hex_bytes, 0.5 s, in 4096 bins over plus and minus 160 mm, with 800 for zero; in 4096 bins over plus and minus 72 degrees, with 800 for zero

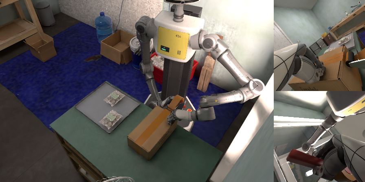R 290 1264 1010, 75 -5 -66, 26 -89 37, 17, tips 15 30 134, 25 60 135, 6 65 135, -11 71 130. L 180 1116 775, -49 87 7, 86 49 -15, 0, tips 19 -52 129, 27 -58 137, 6 -50 132, -11 -55 131. Base. Camera 2003, -2 73 68, 100 3 0

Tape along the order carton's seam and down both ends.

8AB6A77F1800800800FC0800800800800800800800800800800800800800800800800800800FFF82675C7B97EA8687C97FC82A7EC800800800800800800
